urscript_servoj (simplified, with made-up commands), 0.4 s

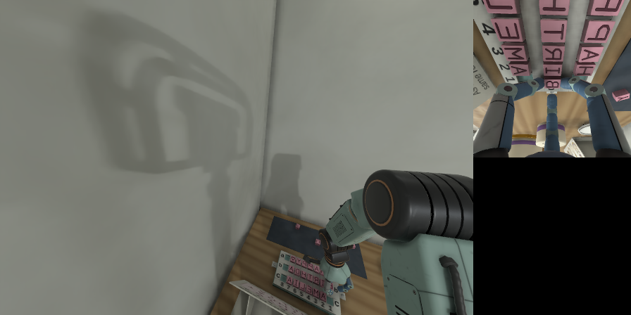R joints 19 30 117 -21 28 60, 364 -190 36, -9 -20 -98, 52 -85 12, 27, tips 0 -22 146, 19 12 147, -17 10 146. Torso joints 261. Base. Camera 65 203 742, 90 -7 -44, -7 -100 0
servoj([0.3259, 0.5156, 2.0498, -0.3708, 0.4850, 1.0403])
rq_move(207)
set_thumb([0.000, -0.022, 0.146])
set_index([0.019, 0.012, 0.147])
set_middle([-0.017, 0.010, 0.146])
set_torso([0.261])
set_base([0.000, 0.000, 0.0000])

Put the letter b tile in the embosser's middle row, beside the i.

servoj([0.3257, 0.5175, 2.0492, -0.3711, 0.4832, 1.0409])
rq_move(236)
set_thumb([0.000, -0.019, 0.146])
set_index([0.016, 0.008, 0.145])
set_middle([-0.016, 0.009, 0.146])
